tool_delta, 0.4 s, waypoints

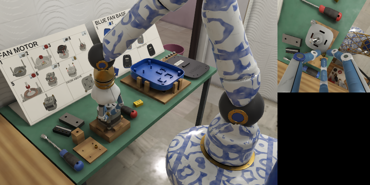R -99 558 658, -2 97 22, 70 17 -70, 19, tips 0 -18 147, 15 8 147, -15 9 147. Base. Camera 682, 1 58 81, 100 -1 0

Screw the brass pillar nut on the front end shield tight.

R499500503500500478481t500508500i491495499m507496500 B500500500
